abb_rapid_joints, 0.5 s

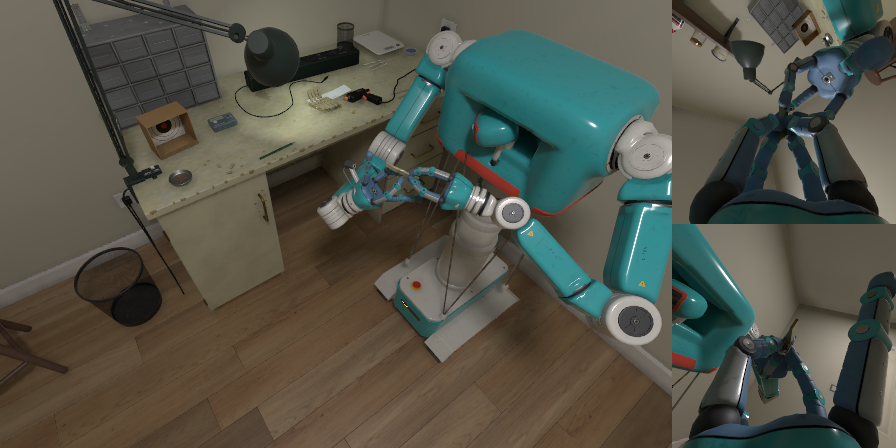R joints 43 2 -14 58 151 -105 23, 414 -43 980, -52 49 70, 64 76 -5, 10, tips 0 -12 122, 95 0 110, 0 11 122, -92 0 112. L joints 39 39 -49 134 6 -28 52, 398 -15 993, 48 -87 7, -4 -10 -99, 4, tips 0 8 122, 5 0 122, 0 -9 123, -5 0 123. Torso joints 355. Camera 881 372 1540, -37 -52 -77, -82 57 1
T_ROB_R: MoveAbsJ [42.8,1.8,-14.4,57.7,150.9,-104.8,23.2], vmax, fine, tool0;
T_ROB_R: g_MoveTo 9.7;
T_ROB_R: Set_thumb [0.0,-11.7,122.3];
T_ROB_R: Set_index [95.0,0.0,109.7];
T_ROB_R: Set_middle [0.0,11.4,122.3];
T_ROB_R: Set_ring [-92.0,0.0,112.2];
T_ROB_L: MoveAbsJ [39.3,39.5,-48.9,134.2,6.2,-28.2,52.0], vmax, fine, tool0;
T_ROB_L: g_MoveTo 3.5;
T_ROB_L: Set_thumb [0.0,8.3,122.3];
T_ROB_L: Set_index [5.1,0.0,122.0];
T_ROB_L: Set_middle [0.0,-8.6,122.8];
T_ROB_L: Set_ring [-4.7,0.0,122.9];
Set_torso [355.1];

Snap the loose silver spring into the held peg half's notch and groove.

T_ROB_R: MoveAbsJ [42.6,1.7,-14.5,58.2,150.8,-104.5,23.2], vmax, fine, tool0;
T_ROB_R: g_MoveTo 0.0;
T_ROB_R: Set_thumb [0.0,-3.7,123.4];
T_ROB_R: Set_index [96.4,0.0,108.7];
T_ROB_R: Set_middle [0.0,4.2,123.3];
T_ROB_R: Set_ring [-96.0,0.0,108.5];
T_ROB_L: g_MoveTo 0.0;
T_ROB_L: Set_thumb [1.0,-17.7,102.3];
T_ROB_L: Set_index [-23.9,3.0,97.0];
T_ROB_L: Set_middle [2.0,25.4,92.8];
T_ROB_L: Set_ring [27.3,3.0,93.9];
